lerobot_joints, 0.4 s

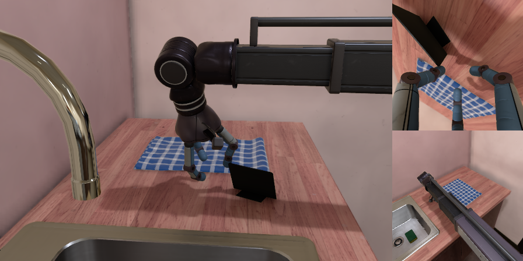R joints 52 131 131 -22 -100 -6, 381 -576 59, -40 -8 -91, 62 -76 -20, 52, tips 0 -35 147, 29 17 146, -29 17 147. Torso joints 714. Camera 896 -37 369, -63 -71 -30, -75 66 -1
{"j1.pos": 52.3, "j2.pos": 131.1, "j3.pos": 131.1, "j4.pos": -21.8, "j5.pos": -100.3, "j6.pos": -5.8, "grip.pos": 37, "thumb_x.pos": 0.0, "thumb_y.pos": -34.6, "thumb_z.pos": 147.0, "index_x.pos": 29.0, "index_y.pos": 17.1, "index_z.pos": 146.4, "middle_x.pos": -29.3, "middle_y.pos": 16.8, "middle_z.pos": 146.8, "t1.pos": 713.9}

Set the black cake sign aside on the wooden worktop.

{"j1.pos": 52.6, "j2.pos": 123.9, "j3.pos": 123.9, "j4.pos": -22.2, "j5.pos": -99.5, "j6.pos": -8.0, "grip.pos": 37, "thumb_x.pos": 0.0, "thumb_y.pos": -34.8, "thumb_z.pos": 146.6, "index_x.pos": 29.3, "index_y.pos": 17.4, "index_z.pos": 146.4, "middle_x.pos": -29.3, "middle_y.pos": 16.6, "middle_z.pos": 146.4, "t1.pos": 714.2}
